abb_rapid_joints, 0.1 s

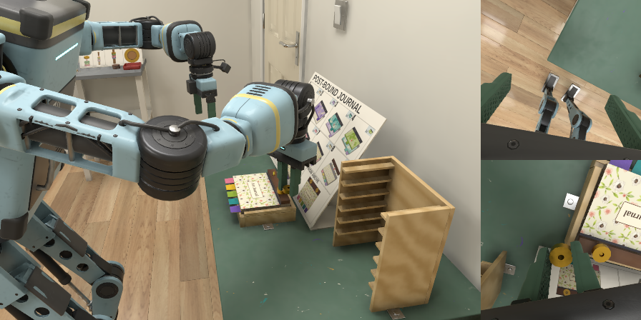R joints 92 21 -71 69 69 -94 15, 592 -147 109, -1 0 -100, -50 87 0, 24. L joints 102 51 -85 117 84 -90 -99, 434 225 160, -1 0 -100, 27 -96 0, 110. Torso joints 450. Base. Camera 390 -822 543, 12 88 -46, 99 -16 -3
T_ROB_R: MoveAbsJ [91.8,20.6,-71.4,69.0,69.1,-94.1,14.7], vmax, fine, tool0;
T_ROB_R: g_MoveTo 24.2;
T_ROB_L: MoveAbsJ [101.6,51.0,-85.0,116.5,83.6,-90.5,-99.0], vmax, fine, tool0;
T_ROB_L: g_MoveTo 110.0;
Set_torso [450.0];
Set_base [0.0,0.0,0.0];

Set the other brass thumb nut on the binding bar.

T_ROB_R: MoveAbsJ [93.0,17.2,-73.4,67.5,69.7,-93.6,-6.8], vmax, fine, tool0;
T_ROB_R: g_MoveTo 14.3;
Set_base [0.1,-0.2,0.0];
